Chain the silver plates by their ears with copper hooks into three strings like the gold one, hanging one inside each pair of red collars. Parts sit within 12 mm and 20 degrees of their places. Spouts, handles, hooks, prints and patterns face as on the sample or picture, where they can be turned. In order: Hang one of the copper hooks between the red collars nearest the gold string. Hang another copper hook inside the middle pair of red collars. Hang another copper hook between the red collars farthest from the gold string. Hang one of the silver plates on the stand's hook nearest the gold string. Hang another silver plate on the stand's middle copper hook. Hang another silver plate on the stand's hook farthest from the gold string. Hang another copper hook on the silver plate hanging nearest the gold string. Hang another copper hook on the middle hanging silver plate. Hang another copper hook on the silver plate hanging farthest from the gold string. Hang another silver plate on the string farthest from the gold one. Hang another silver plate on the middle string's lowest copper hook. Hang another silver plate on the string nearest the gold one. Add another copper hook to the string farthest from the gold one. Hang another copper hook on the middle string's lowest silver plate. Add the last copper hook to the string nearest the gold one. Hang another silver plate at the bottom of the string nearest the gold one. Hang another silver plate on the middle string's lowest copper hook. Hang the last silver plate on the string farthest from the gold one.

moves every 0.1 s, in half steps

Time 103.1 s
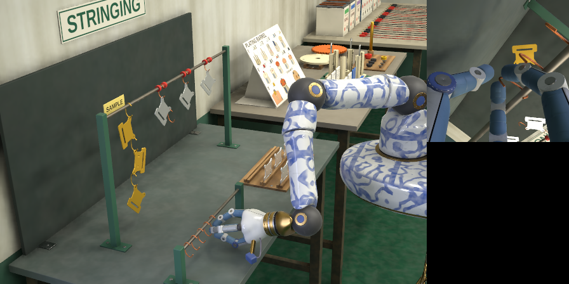C522 R494701587414531540469405507012t500486647i512507646m488507647e555621616

Rt500503500i498499500m502498500
Rt500505500i496498501m505497500
Rt500505500i496498500
Rt500505500i495498500m505497500
Rt500505500i495497500m505497500
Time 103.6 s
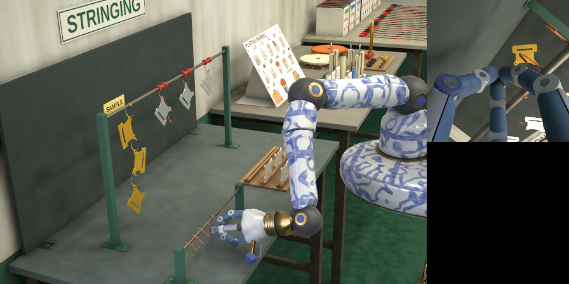C522 R494701587414531540469405507002t500491647i509505647m492505647e555621616

Rt500505500i495497500
Rt500502498i497498497m504498497
Ri497498497
R500498500
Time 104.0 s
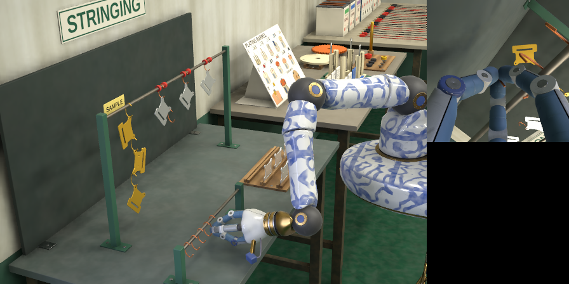C522 R494701587414531540469405507000t500493647i508504647m493504647e555621616

R499494503493502504500i497499498
R499488507487504505500
R497488511488504500500
R494492513494502494500
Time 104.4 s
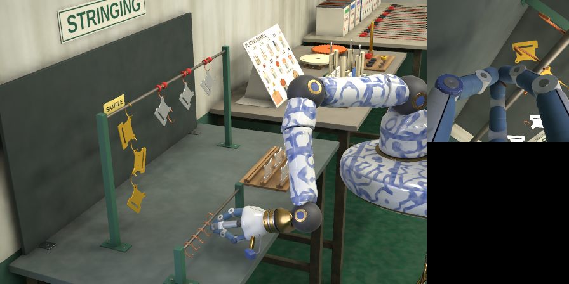C522 R493699588414532540471405514000t500493646i508504647m493504646e554620618

R491500512496500489500
R492504509493500483500e489490534
R495510507489500476500e489486538
R499516503486500471500e491484537
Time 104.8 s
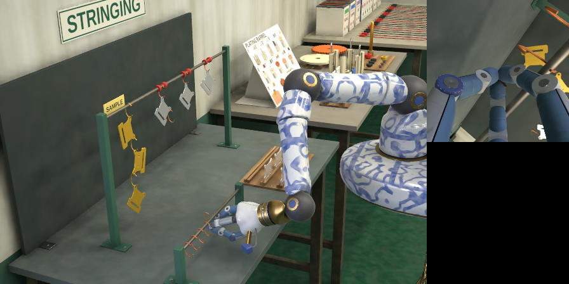C522 R492701590418544538460410518000t500493646i508504647m493504646e552617624

R511518496485500469500e494486533
R524518489485500469500
R535506485488500475500
R540490482491500480500
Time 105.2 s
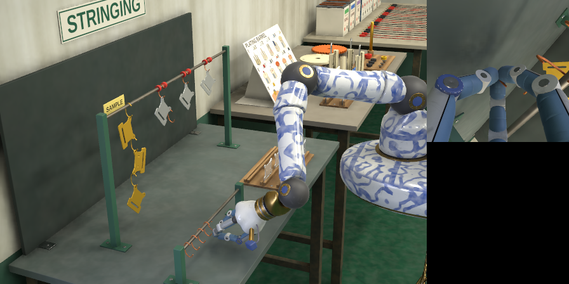C522 R496704588429563533443422527000t500493646i508504646m493504646e552614630

R540474482496500489500
R537462484
R524438489
R510426494e512456514
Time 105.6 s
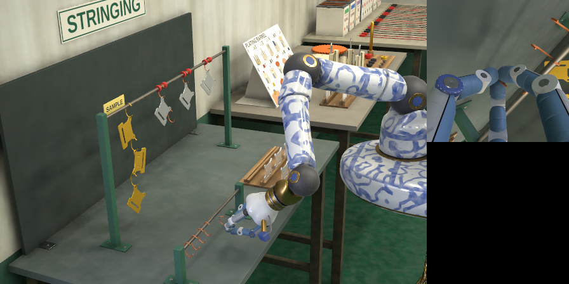C522 R504696584432567531439426528000t500493646i508504646m493504646e554607631

R502446499
hold
hold
hold
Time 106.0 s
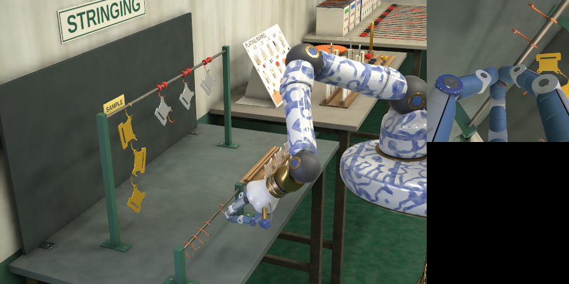C522 R504690584433567531439426528000t500493646i508504646m493504646e555603632

R500478541501498511500
R499456583501496522500
R499446608502494524500
R497452608503494521500e523444572
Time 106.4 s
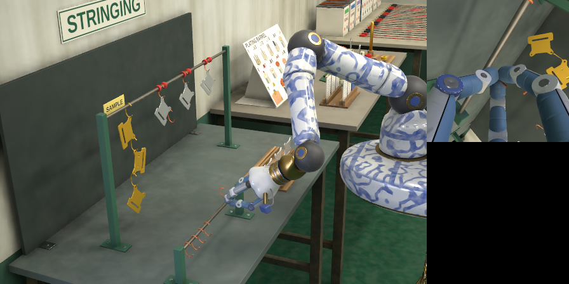C522 R504682598424558530448419526000t500493646i508504646m493504646e558594642

R493458605504494519500e525450573
R492460608504494516500e532452572
R491462609506494510500t500501500i496499498m503500499e541452571
R489464610507496508500e547452570
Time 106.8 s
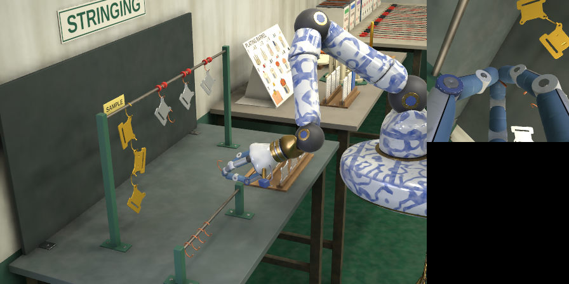C522 R502674620417548527456413521000t500493646i508504646m493504646e564583657

R487468611506496503500e552454567
R487470611505496502500e557456564
R485472612506498499500e559458559
R485472612505498497500
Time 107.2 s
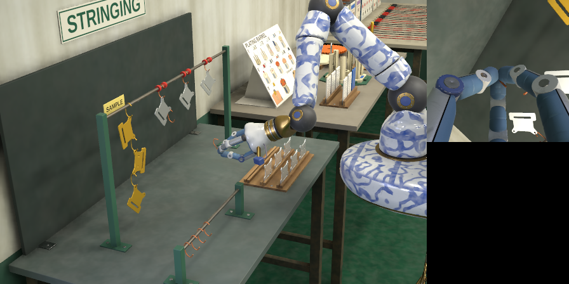C522 R499667643415546527457411516000t500493647i508504646m493504647e576574670

R485472612503498494500
R485472612502500492500
R485472612501502490500
R484472610501504490500e554476522
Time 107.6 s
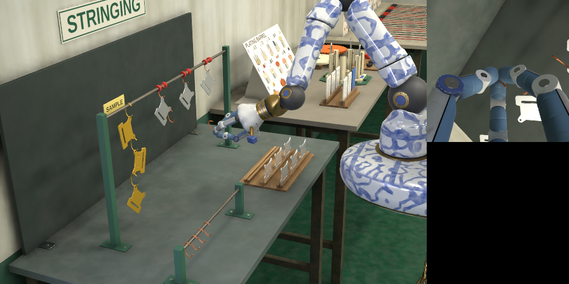C522 R496661667418550527452413514000t500493647i508504646m493504647e590566677

R487470611500508488500e548480516
R489470610498510488500e541482507
R488470604498510488500e530484497
R482470593497510490500e517488493
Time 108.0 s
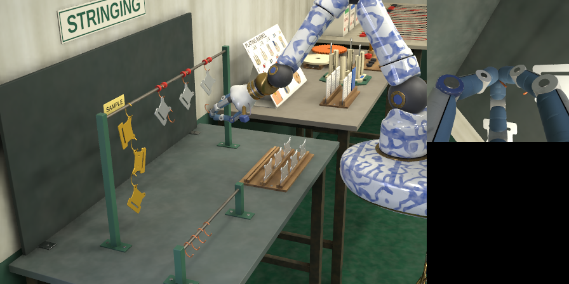C522 R493655690424557531446418517000t500493647i508504646m493504647e598562679

R473476570499508494500
R464480546498504497500
R457486529499502498500
R456490520
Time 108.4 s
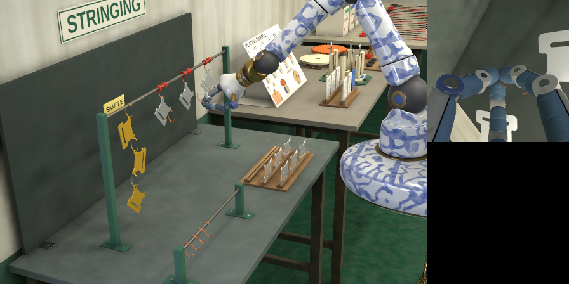C522 R486651701427560533444420520000t500493647i508504646m493504647e596563678

R471494510
hold
R500498500
hold
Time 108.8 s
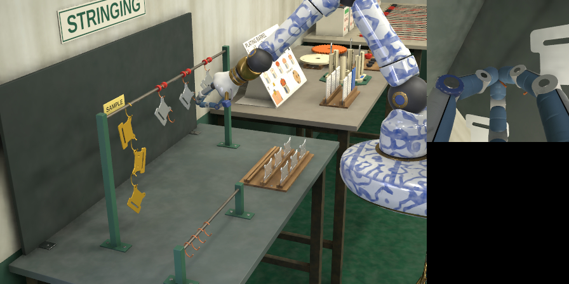C522 R483650702427560533444420520000t500493647i508504646m493504647e594564678

R499500498500502500500
R492496493501510497500m503499498
R484492484501514493500
R483492478502512495500
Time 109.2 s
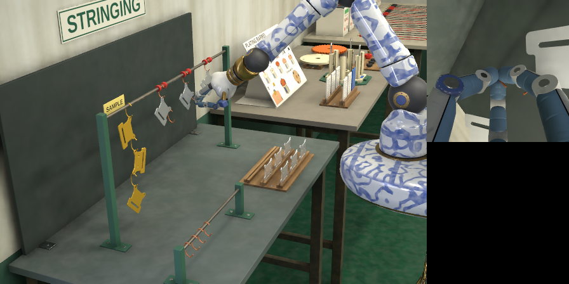C522 R481650701430561537443421523000t500493647i508504646m493504646e591564675

R489494481m502499499
R496496489500502500500
R500498491
R503500494m503499499
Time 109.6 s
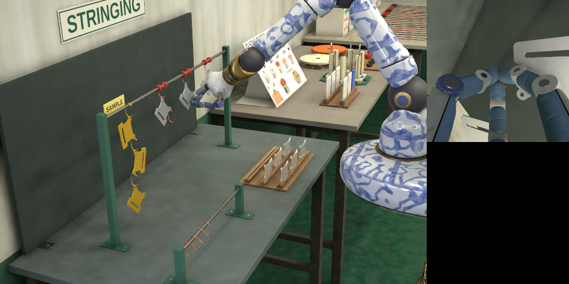C522 R480649698431562539443421525000t500493647i507504646m493504647e590564672

R505500497
hold
hold
hold
R501500497
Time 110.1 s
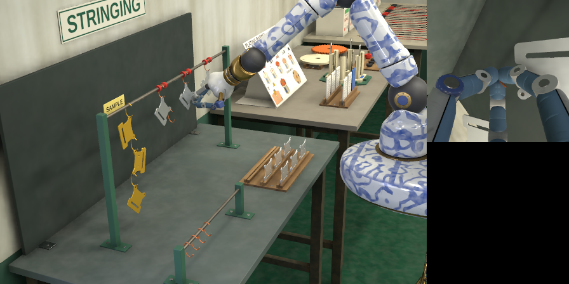C522 R480649697431562539443421525000t500493647i507504646m493504647e590564672

hold
R502500496
R503500498
R505500497
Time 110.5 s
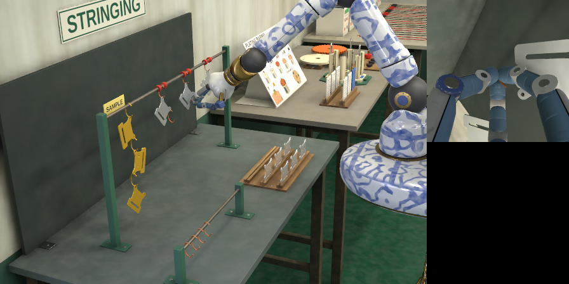C522 R481649697431562539443421525000t500493647i507504646m493504647e590564672

R507500496
R507500496
R506498499
R504498500
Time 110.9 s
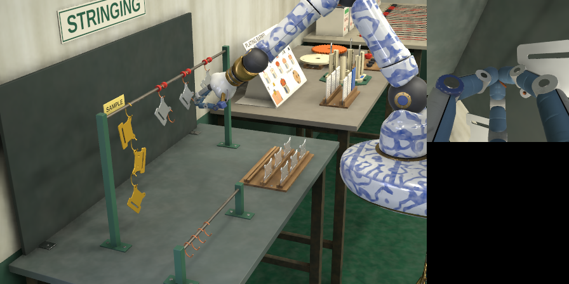C522 R482649696431562539443421525000t500493647i507504646m493504647e591563672

hold
hold
hold
hold
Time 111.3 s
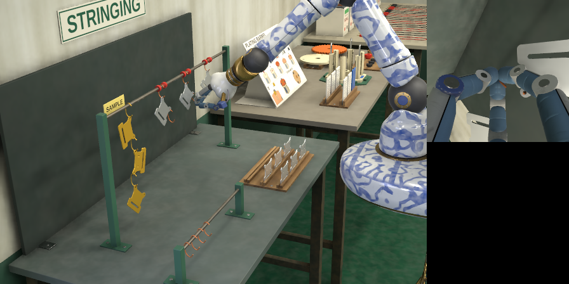C522 R482649696431562539443421525000t500493647i507504646m493504647e592563671

R499506503508498514500
R499512503516496528500
R497514499519496538500
R495512498518498540500
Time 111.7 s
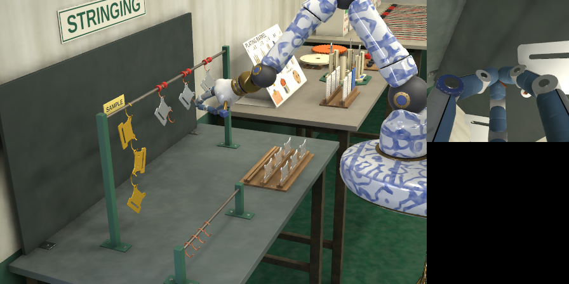C522 R482651697421543543459410515000t500493646i507504646m493504647e590565676

R492512498517498538500
R491512500519498538500
R494508501514498529500i498500499m502500499
R498504501509500516500t500499500i501500500m499500500e481526520
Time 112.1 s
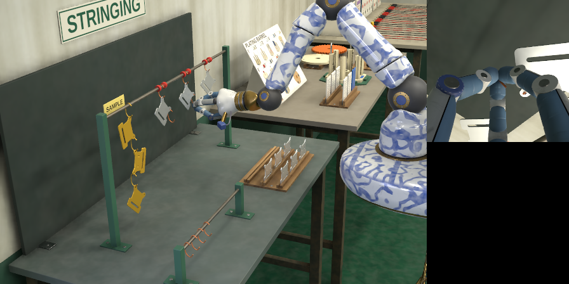C522 R480652697413520546480402505000t500493646i508504646m493504647e582574682

R503500501503500505500m499501500
Rt500498500i502501500m498501500
Rt500497500m498501500
Rt500496500i503502500m497502500
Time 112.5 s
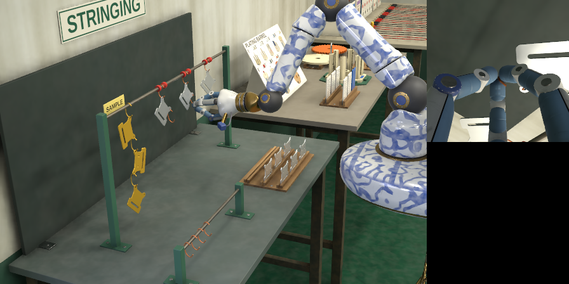C522 R480652697413519546481402504005t500490647i509505646m491505647e581575684

Rt500494500i504503500m495503500
hold
hold
R500500500m499501500
